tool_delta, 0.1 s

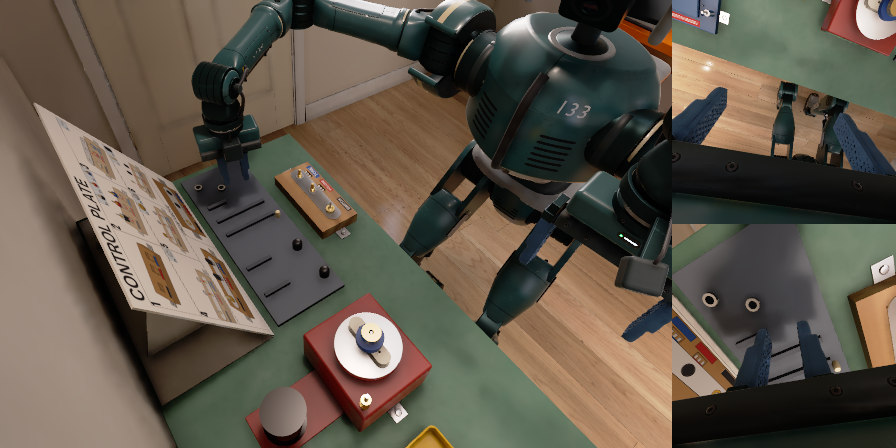R -174 616 613, 1 100 0, 92 -1 39, 28. L 276 383 230, 0 100 0, -67 0 74, 110. Base. Camera 678, 4 78 63, 100 -5 0

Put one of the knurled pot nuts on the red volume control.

R521474515501501466500 L500500500
